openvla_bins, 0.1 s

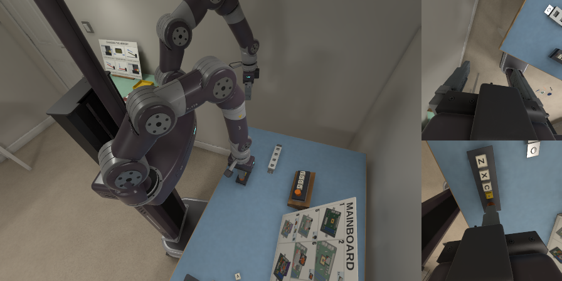R 133 145 852, 14 65 74, 89 24 -39, 0. L 189 -245 990, 13 66 74, -19 75 -63, 94. Base. Camera 805, -13 -66 -74

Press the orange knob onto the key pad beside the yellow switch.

128 129 129 128 128 128 0 128 128 128 128 128 128 255 128 128 128
